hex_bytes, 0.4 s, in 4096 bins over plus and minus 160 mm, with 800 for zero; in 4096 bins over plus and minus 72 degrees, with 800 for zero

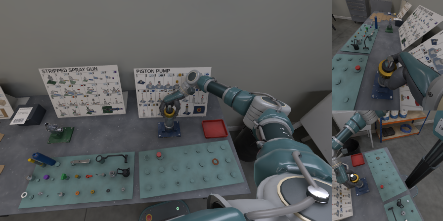R 15 633 411, -8 87 -49, -98 0 17, 37, tips 17 20 124, 25 72 125, 5 72 125, -10 43 56, -22 42 51. Base. Head -15 55. Camera 783, 0 82 57, 100 0 0

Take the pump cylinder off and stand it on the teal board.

82A7F57B88198077D5C45800800800800800800800800800800800800800800800800800800800800
